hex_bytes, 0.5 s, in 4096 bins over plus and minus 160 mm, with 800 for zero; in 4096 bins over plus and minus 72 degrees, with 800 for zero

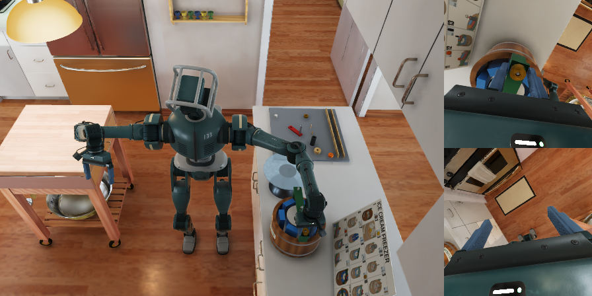R -517 1135 886, -1 91 -42, -93 15 34, 110. L 344 1278 718, 1 100 0, -100 1 -8, 39. Base. Camera 1507, 0 73 68, 100 0 0

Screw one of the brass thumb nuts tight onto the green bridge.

8008008008008008000007FE7FD8007FF8041B9A42800800800
